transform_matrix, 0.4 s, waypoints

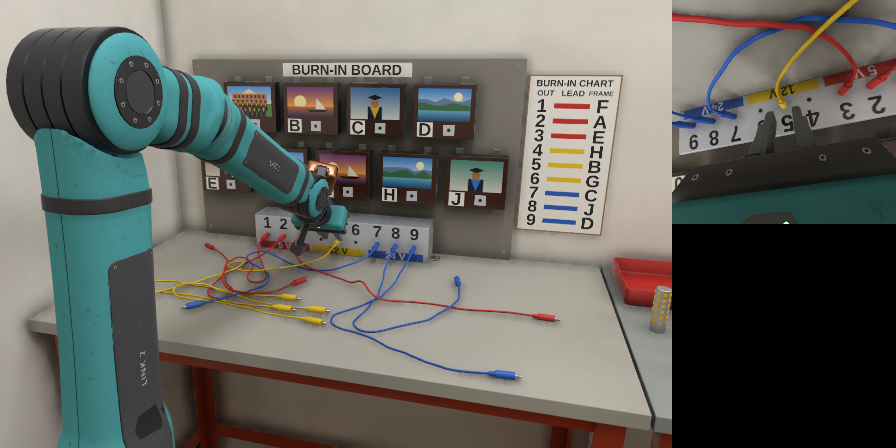R 767 64 865, 77 10 -63, -12 99 0, 24. Camera -325 -465 1277, 86 41 -30, 43 -90 -1
matrix: -0.621 -0.118 0.775 0.767 -0.071 0.993 0.095 0.064 -0.781 0.004 -0.625 0.865; gripper: 0.024

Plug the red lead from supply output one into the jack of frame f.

matrix: -0.676 0.079 0.733 0.703 0.054 0.997 -0.058 0.063 -0.735 0.000 -0.678 0.907
